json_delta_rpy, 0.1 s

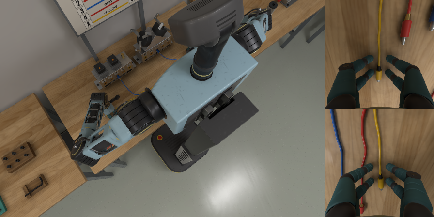R 346 -329 15, 0 0 -100, 99 13 0, 26, tips 19 -21 131, 19 21 131, -19 21 131, -19 -21 131. L 348 313 15, 0 0 -100, -100 -3 0, 26, tips 19 21 131, 19 -21 131, -19 -21 131, -19 20 131. Base. Camera -114 265 1147, 25 -18 -95, -60 -80 -1

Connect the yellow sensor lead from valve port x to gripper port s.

{"right": {"grip": 0.12, "thumb": {"thumb_x": 0.0, "thumb_y": 3.6, "thumb_z": -1.0}, "index": {"index_x": 0.0, "index_y": -5.4, "index_z": -1.6}, "middle": {"middle_x": 0.0, "middle_y": -5.4, "middle_z": -1.5}, "ring": {"ring_x": 0.0, "ring_y": 5.2, "ring_z": -1.6}}, "left": {"grip": 0.13, "thumb": {"thumb_x": 0.0, "thumb_y": -5.1, "thumb_z": -0.1}, "index": {"index_x": 0.0, "index_y": 4.8, "index_z": 0.0}, "middle": {"middle_x": 0.0, "middle_y": 4.8, "middle_z": 0.0}, "ring": {"ring_x": 0.0, "ring_y": -5.2, "ring_z": -0.1}}}
